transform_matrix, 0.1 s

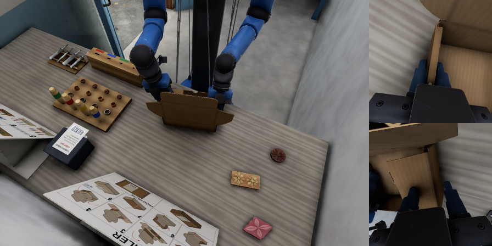R 462 -111 88, 1 27 -96, -2 -96 -27, 48. L 476 100 23, 56 -1 -83, -1 -100 0, 18. Base. Camera 960 52 770, -50 -9 -86, -16 99 -1
right matrix: 1.000 -0.019 0.005 0.462 -0.020 -0.961 0.274 -0.111 0.000 -0.274 -0.962 0.088; gripper: 0.048
left matrix: 0.827 -0.015 0.561 0.476 -0.010 -1.000 -0.012 0.100 0.561 0.005 -0.827 0.023; gripper: 0.018
base: 0.000 0.000 0.000

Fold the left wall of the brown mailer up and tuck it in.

right matrix: 1.000 -0.019 0.003 0.463 -0.019 -0.962 0.274 -0.111 -0.003 -0.274 -0.962 0.086; gripper: 0.051
left matrix: 0.819 -0.013 0.573 0.477 -0.008 -1.000 -0.010 0.101 0.573 0.004 -0.819 0.017
base: 0.000 0.000 0.001
